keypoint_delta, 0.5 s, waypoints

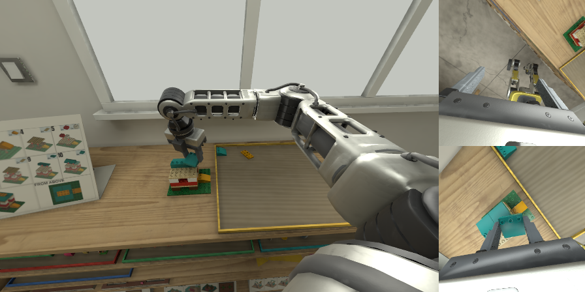R -91 320 396, 10 97 24, 92 0 -39, 47. L -347 60 41, 0 100 0, 84 0 54, 110. Base. Head -33 35. Camera 457, 0 57 82, 100 0 0

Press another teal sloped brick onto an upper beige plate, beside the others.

R454507482478500477469499533 B500500500
